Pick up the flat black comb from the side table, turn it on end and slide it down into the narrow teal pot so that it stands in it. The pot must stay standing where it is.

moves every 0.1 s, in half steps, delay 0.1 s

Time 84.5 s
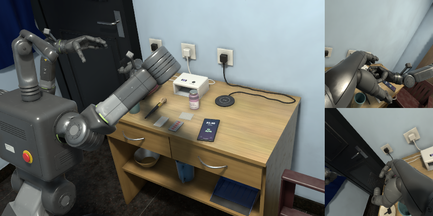C534 R436663593424525560561499579017t516524607i517568608m506544564r490542557l478541552e485612484 L409637584569534436428530438096t515512623i521394624m504394625r487393622l472396602e330701591

hold
hold
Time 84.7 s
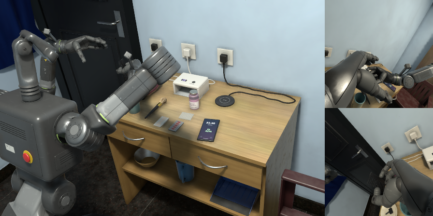C534 R435663594424525560561500579017t516524607i517568608m506544564r490542557l478541552e484613486 L409637584569534436428530438096t515512623i521394624m504394625r487393622l472396602e331702591

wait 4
R502500499
hold
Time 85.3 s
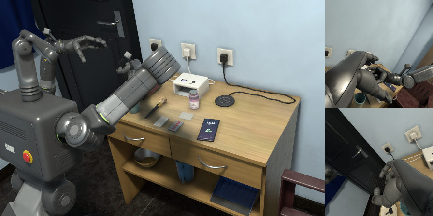C534 R435663593424525560561499579017t516524607i517568608m506544564r490542557l478541552e484613486 L409637584569534436428530438096t515512623i521394624m504394625r487393622l472396602e331702591

hold
hold
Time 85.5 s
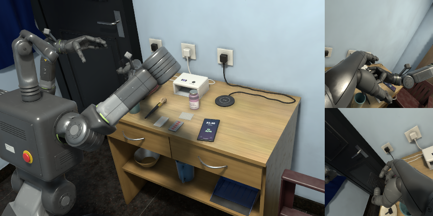C534 R435664593424525560561499579017t516524607i517568608m506544564r490542557l478541552e485614486 L409637584569534436428530438096t515512623i521394624m504394625r487393622l472396602e331702591

R490508500501500502500
R481518501501500504500e506520518
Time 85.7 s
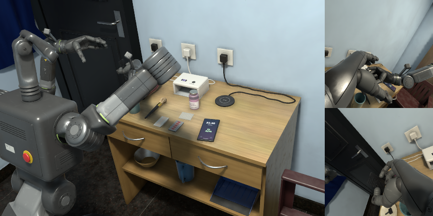C534 R435664594424524560562499579017t516524607i517568608m506544564r490542557l478541552e485614486 L409637584569534436428530438096t515512623i521394624m504394625r487393622l472396602e331702591

R483532500500502507500e514536520
R493542500500502507500t501503498e517546520
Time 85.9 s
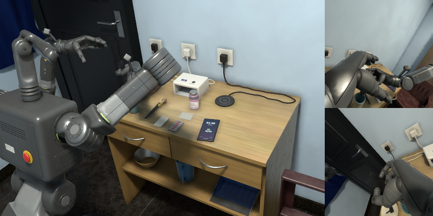C534 R433666594423523560561500579017t516524607i517568608m506544564r490542557l478541552e485615488 L409637584569534436428530438096t515512623i521394624m504394625r487393622l472396602e331702591

R502552499501502509500e520554518
R506556498503500510500e518560519
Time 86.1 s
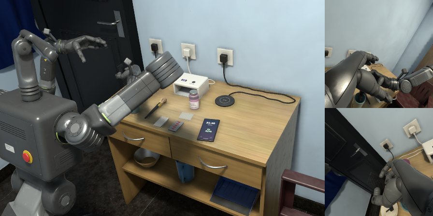C534 R433671594423521560562502578017t516524607i517568608m506544564r490542557l478541552e487619490 L409637584569534436428530438096t515512623i521394624m504394625r487393622l472396602e330701591

R504554499501500509500e519558516
R503548500502502506500
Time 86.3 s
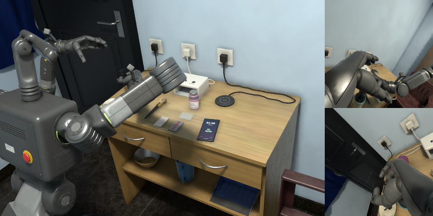C534 R433677594422517561562504578017t517524607i517568608m506544564r490542557l478541552e489625491 L409637584569534436428530438096t515512623i521394624m504394625r487393622l472396602e330702591

R500542500
R498532501501500502500
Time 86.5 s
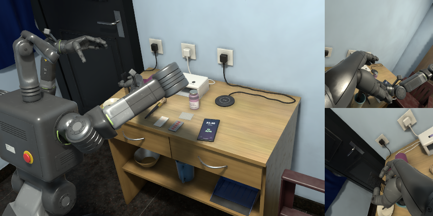C534 R434682594423516561563505578017t517524607i517568608m506544564r490542557l478541552e490631493 L410637584569534436428530438096t515512623i521394624m504394625r487393622l472396602e331702592

R497524500
R497518500
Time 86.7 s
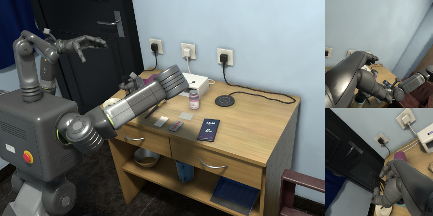C534 R433685595422515561562505578017t517524607i517568608m506544564r490542557l478541552e490634494 L409637584569534436428530438096t515512623i521394624m504394625r487393622l472396602e331702592

R497512500
R499508498
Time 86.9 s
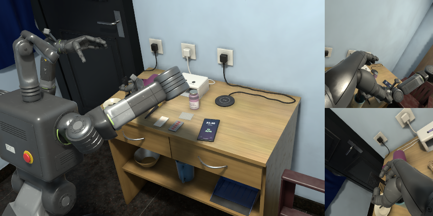C534 R433687595422515561562505578017t517524607i517568608m506544564r490542557l478541552e490635495 L409637584569534436428530438096t515512623i521394624m504394625r487393622l472396602e331702592

R499504498
hold
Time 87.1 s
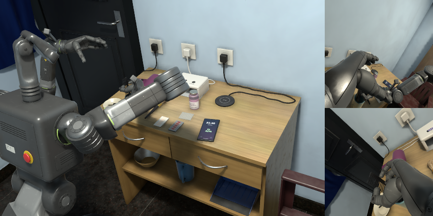C534 R433688595422515561562505578017t517524607i517568608m506544564r490542557l478541552e490636495 L409637584569534436428530438096t515512623i521394624m504394625r487393622l472396602e331702592

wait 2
Rt500502499i501497499
R500498497t499500500i500499500
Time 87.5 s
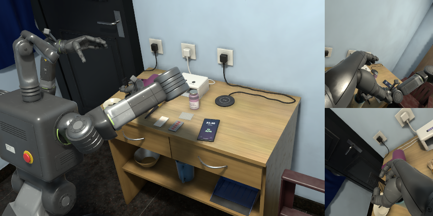C534 R433688595422515561562505578017t517524607i517568608m506544564r490542557l478541552e490637495 L409637584569534436428530438096t515512623i521394624m504394625r487393622l472396602e331702592

Rt500499500i500501500
Rt500498500i500502500
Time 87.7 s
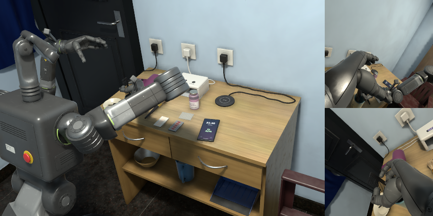C534 R433688595422515561562505578017t517524607i517568608m506544564r490542557l478541552e491637495 L409637584569534436428530438096t515512623i521394624m504394625r487393622l472396602e331702592

Rt500497500i500503500
Rt500494500i499507500m500499504r500498502l500500502
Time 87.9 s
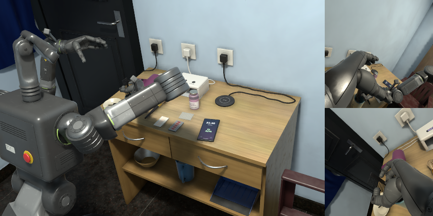C534 R433688595422515561562505578018t516523607i517569608m506544564r490542557l478541552e491637495 L409637584569534436428530438096t515512623i521394624m504394625r487393622l472396602e331702592

R499498498t498489505i498512504m500500506r500499504
Rt498487512i498515512m500499507l501497504
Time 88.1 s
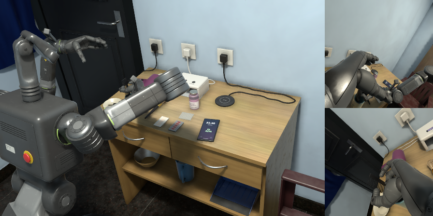C534 R433688595422515561562505578022t516521607i517571608m506544565r490542558l478541552e491637495 L409637584569534436428530438096t515512623i521394624m504394625r487393622l472396602e331702592

Rt499488515i499511514m500500506r500500502l500499503
Rr500500502
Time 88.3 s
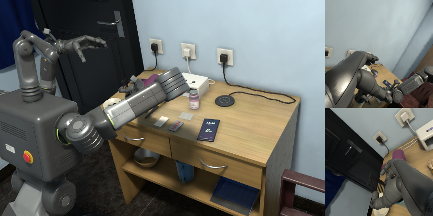C534 R433688595422515561562505578035t515513612i515581614m506544570r490541560l478541554e491637495 L409637584569534436428530438096t515512623i521394624m504394625r487393622l472396602e331702592

Ri500503505r500500502l500500502
Ri500502502m500500501
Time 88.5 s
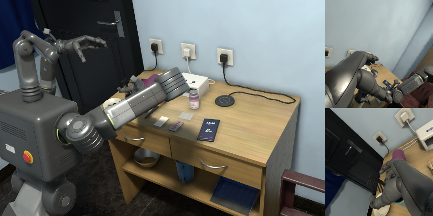C534 R433688595422515561562505578044t515506622i515587622m506544573r490541561l478540556e491637495 L409637584569534436428530438096t515512623i521394624m504394625r487393622l472396602e331702592

Rt500499501r500500502
R500498497t500499500r500500502l501500502
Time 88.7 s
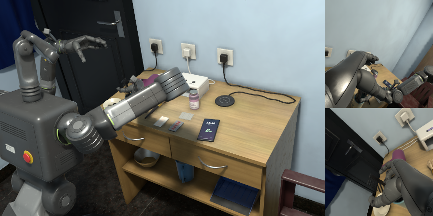C534 R433688595422515561562505578045t515505623i515589624m506544574r490541563l478539557e491637495 L409637584569534436428530438096t515512623i521394624m504394625r487393622l472396602e331702592

R500500497
Rr500500502
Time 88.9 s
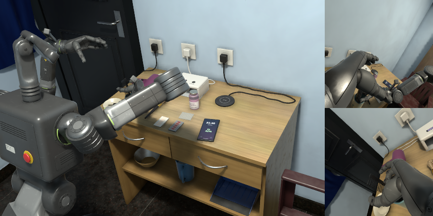C534 R433688595422515561562505578046t515505624i515589624m506544574r490541564l478539558e491637495 L409637584569534436428530438096t515512623i521394624m504394625r487393622l472396602e331702592

R504498495r500499501
R512494489
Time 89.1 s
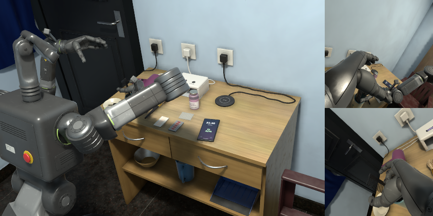C534 R433689594422515561562505578046t515505623i515589624m506544574r490541565l479539559e491637495 L409637584569534436428530438096t515512623i521394624m504394625r487393622l472396602e331702592

R520490481r500499501
R529484475
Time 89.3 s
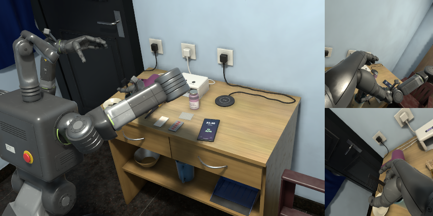C534 R435688594422515561562505578046t515505623i515589624m506544574r490540566l479539559e491637494 L409637584569534436428530438096t515512623i521394624m504394625r487393622l472396602e331702592

R537476466
R545468460
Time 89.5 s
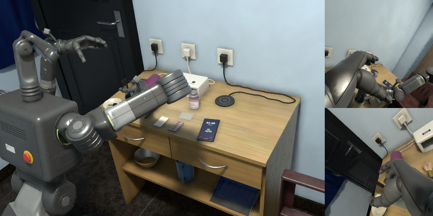C534 R437687591422515561562505578046t515505623i515589624m506544574r490540566l479539559e493636490 L409637584569534436428530438096t515512623i521394624m504394625r487393622l472396602e331702592

R550458457
R550452457
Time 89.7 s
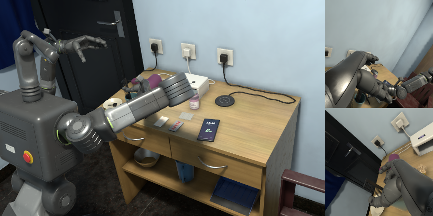C534 R442684588422515561563505578046t515505623i515589624m506544574r491540566l479539559e495636483 L409637584569534436428530438096t515512623i521394624m504394625r487393622l472396602e331702592

R547450462
R538456468
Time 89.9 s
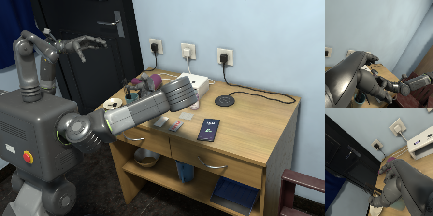C534 R448680583423515561563505578046t515505623i515589624m506544574r491540566l479539559e496635474 L409637584569534436428530438096t515512623i521394624m504394625r487393622l472396602e331702592

R530462474
R522470479
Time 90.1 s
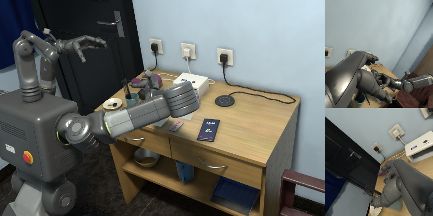C534 R452675580422515561563505578046t515505623i515589624m506544574r491540566l479539559e497635466 L410637583569534436428530438096t515512623i521394624m504394625r487393622l472396602e331702592

R512480486
R504488495
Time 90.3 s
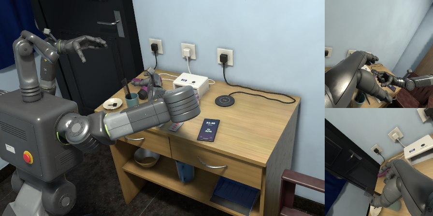C534 R455672578422515561562505578046t515505623i515589624m506544574r490540566l479539559e497635461 L410637583569534436428530438096t515512623i521394624m504394625r487393622l472396602e331702592

R499494498
hold
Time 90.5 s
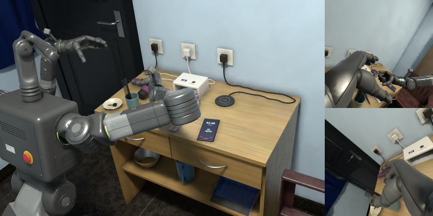C534 R455671577422515561562505578046t515505623i515589624m506544574r491540566l479539559e497636460 L410637583569534436428530438096t515512623i521394624m504394625r487393622l472396602e331702592

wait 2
R497498500
R496498501
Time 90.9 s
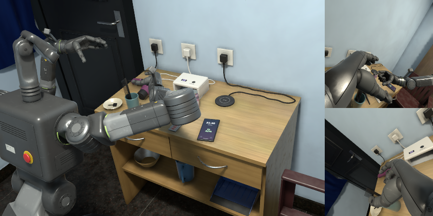C534 R455671577422515561562505578046t515505623i515589624m506544574r491540566l479539559e497636460 L410637583569534436428530438096t515512623i521394624m504394625r487393622l472396602e331702592

hold
hold
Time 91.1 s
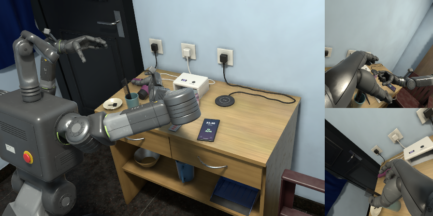C534 R455671577422515561562505578046t515505623i515589624m506544574r490540566l479539559e497636460 L410637583569534436428530438096t515512623i521394624m504394625r487393622l472396602e331702592

hold
hold
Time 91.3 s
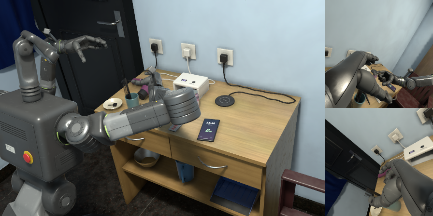C534 R455671577422515561562505578046t515505623i515589624m506544574r491540566l479539559e497636460 L410637584569534436428530438096t515512623i521394624m504394625r487393622l472396602e331702592

hold
hold
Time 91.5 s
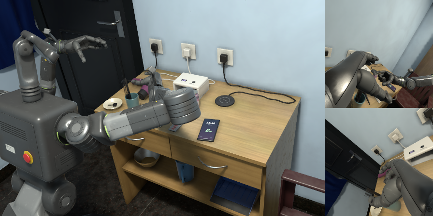C534 R455671577422515561562505578046t515505623i515589624m506544574r490540566l479539559e497636460 L410637583569534436428530438096t515512623i521394624m504394625r487393622l472396602e331702592

hold
hold
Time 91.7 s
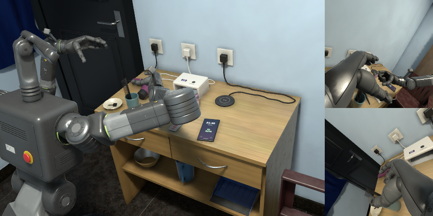C534 R455671577422515561562505578046t515505623i515589624m506544574r491540566l479539559e497636460 L410637583569534436428530438096t515512623i521394624m504394625r487393622l472396602e331702592

hold
hold
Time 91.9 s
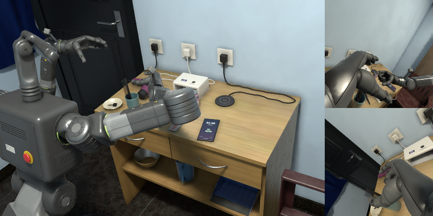C534 R455671577422515561562505578046t515505623i515589624m506544574r490540566l479539559e497636460 L410637583569534436428530438096t515512623i521394624m504394625r487393622l472396602e331702592

done
